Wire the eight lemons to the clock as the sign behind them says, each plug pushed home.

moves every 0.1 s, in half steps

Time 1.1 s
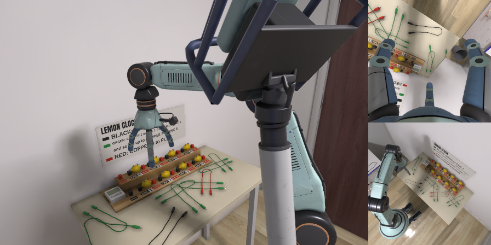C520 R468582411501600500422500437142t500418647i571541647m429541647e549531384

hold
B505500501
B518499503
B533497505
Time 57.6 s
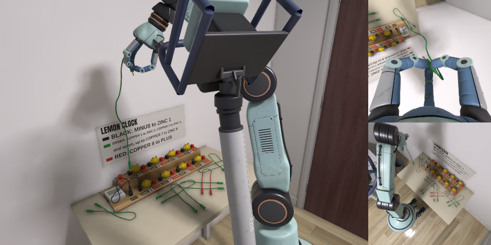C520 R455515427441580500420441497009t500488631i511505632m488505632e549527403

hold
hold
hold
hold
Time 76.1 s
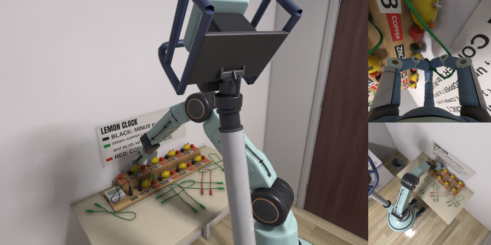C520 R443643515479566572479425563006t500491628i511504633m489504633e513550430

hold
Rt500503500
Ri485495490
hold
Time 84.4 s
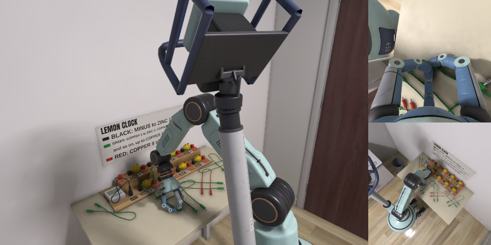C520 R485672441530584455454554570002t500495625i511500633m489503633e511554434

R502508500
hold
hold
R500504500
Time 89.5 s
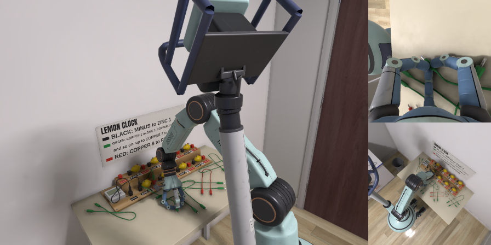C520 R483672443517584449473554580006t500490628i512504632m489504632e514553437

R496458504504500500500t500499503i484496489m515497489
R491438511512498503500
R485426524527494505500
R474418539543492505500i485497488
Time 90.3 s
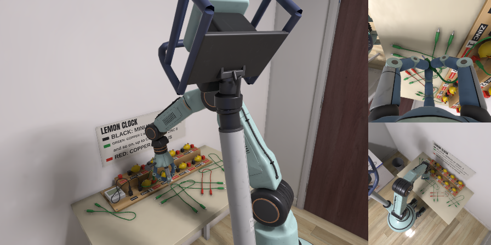C520 R473643462512599503466502594007t500489630i511505632m489504632e527537419

R453436578564500517500t500500502
R451442582563500521500
R448454587557500522500i484497487m516498488
R446466591549500523500t500500501
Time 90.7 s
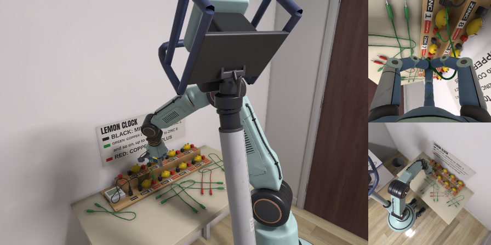C520 R463632478501591541468461587008t500489631i511505632m489505632e529534415

R445478597543500525500
R445486601539500526500
R447502597531498523500
R448524593524496517500
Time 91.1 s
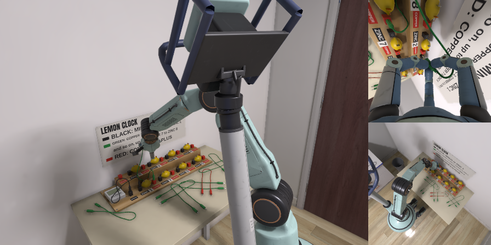C520 R449626502485572568479431569008t500489631i511505632m489505632e523539420

R463546577515496510500t500507496i486493490m514494490
R476564553509496505500
R490566531
R496560517500498500500
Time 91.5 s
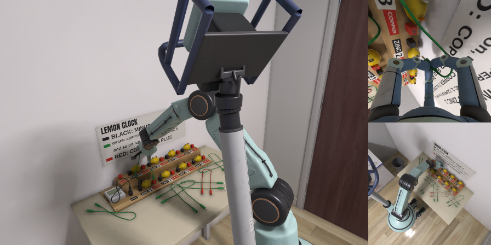C520 R443637514480566572481425563005t500493627i511504633m489504633e515547428

R499542508i485494489m515494489
hold
hold
hold
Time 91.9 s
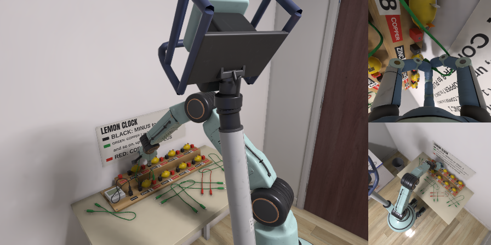C520 R443643515479566572481425564003t500495626i511503633m489504633e513550430

hold
hold
hold
hold
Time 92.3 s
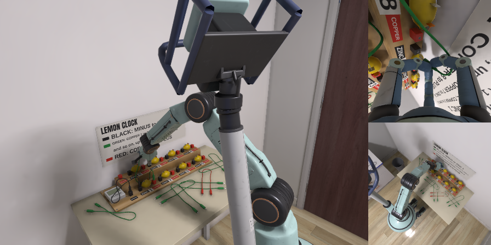C520 R443643515479566572481425563003t500495626i511503633m489504633e513550430

R502506502506502503500
R502512502513504507500
R500514502515504508500
R498512502515502510500
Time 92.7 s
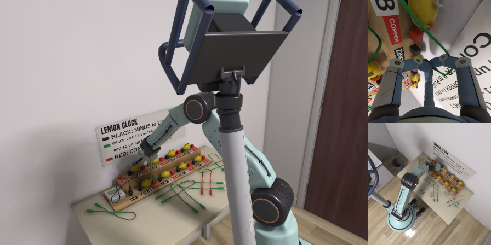C520 R443644516478560577485420558003t500495626i511503633m489504633e511551430

R500512504509502507500
R503512506
R503510506
R503510506
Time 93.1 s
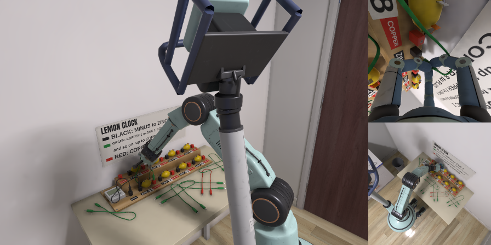C520 R443647517477556580488417555003t500495626i511503633m489504633e510553431

R500512502
R500514500
R500514498
hold
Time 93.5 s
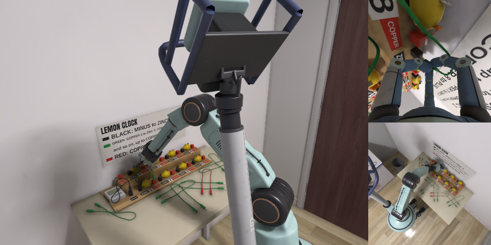C520 R443647517477556580488417554002t500496625i511504633m489505633e510553432

hold
hold
hold
hold
R500500500
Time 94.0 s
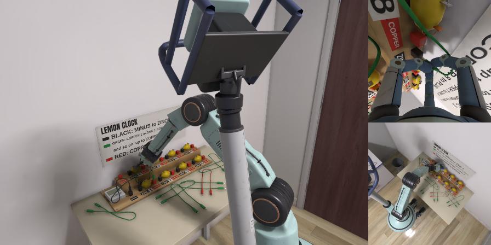C520 R443647517477556580488417555002t500496625i511504633m489505633e509553431

R500490498
R497480492
R497476488
R497484490
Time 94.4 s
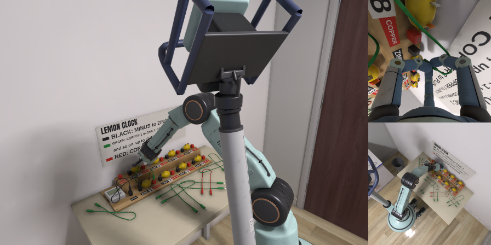C520 R443644516477556580488417555002t500496625i511503633m489504633e511551430

hold
R500500500
hold
hold
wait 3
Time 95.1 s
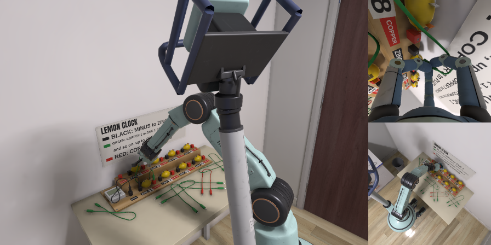C520 R443643515477556580488417555002t500496625i511503633m489504633e511551429

hold
hold
hold
hold
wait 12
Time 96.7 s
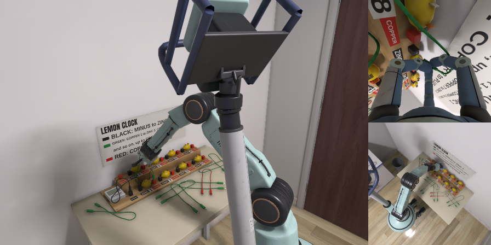C520 R443643515477556580488417555002t500496625i511502633m489504633e511551429

hold
hold
hold
hold
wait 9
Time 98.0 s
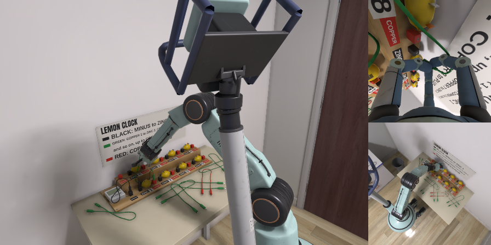C520 R443643515477556580488417555002t500496625i511502633m489504633e511551429

hold
hold
hold
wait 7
R500482500
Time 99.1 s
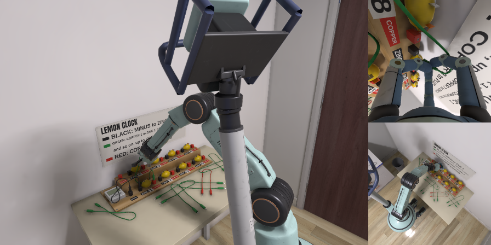C520 R443643515477556579488417555002t500496625i511502633m489503633e511551429

R500464498
R507450487
R515448474500500496500
R528464446494500487500
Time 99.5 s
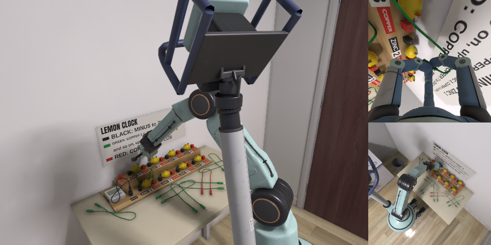C520 R444634512478556579487418555002t500496625i511502633m489503633e516545425

R541488423489500477500
R550508410482502468500
R553520405476502463500
R553528403467502458500
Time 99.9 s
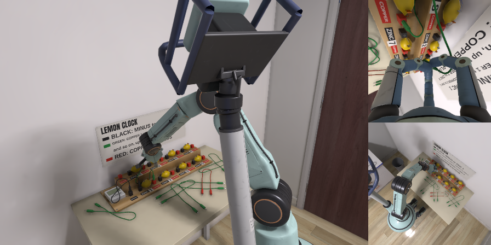C520 R456635491494571570468432566002t500496625i511502633m489503633e522539418

R551530405459502456500
R550534408449500460500
R548536412442498464500
R547538416436496469500
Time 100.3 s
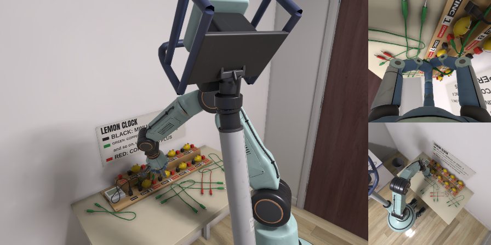C520 R468643471516591539453472584002t500496625i511502633m489503633e523538416

R547540420433496476500
R546542424429496482500
R546546426428498488500
R541552433431500492500
